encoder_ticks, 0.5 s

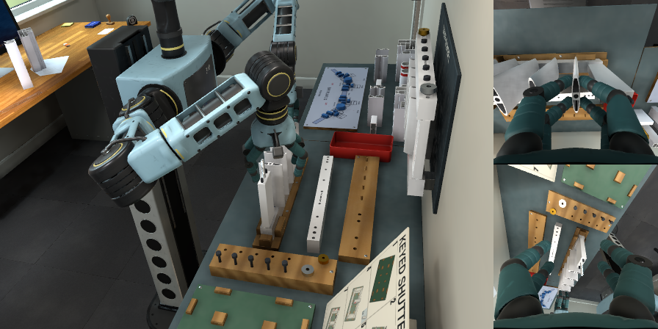R joints 109 72 -83 108 -66 109 22, 398 -297 318, -6 16 -99, -93 -36 0, 69, tips 19 -43 131, 19 43 131, -19 43 131, -19 -43 131. L joints 133 41 -124 135 -69 67 169, 321 122 182, 1 0 -100, 3 100 0, 6, tips 19 11 131, 19 -11 131, -19 -10 131, -19 12 131. Torso joints 656. Base. Camera 616 -1013 834, -30 77 -56, 95 30 -10
3293,2862,1109,3273,1299,3287,2294,69,19,-43,131,19,43,131,-19,43,131,-19,-43,131,3558,2516,642,3589,1260,2812,3973,6,19,11,131,19,-11,131,-19,-10,131,-19,12,131,656,0,0,2048

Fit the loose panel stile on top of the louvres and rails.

3294,2862,1109,3274,1300,3287,2294,70,19,-44,130,19,43,131,-19,43,131,-19,-43,131,3606,2539,698,3567,1347,2882,3937,47,19,32,131,19,-32,131,-19,-31,131,-19,31,131,656,0,0,2048
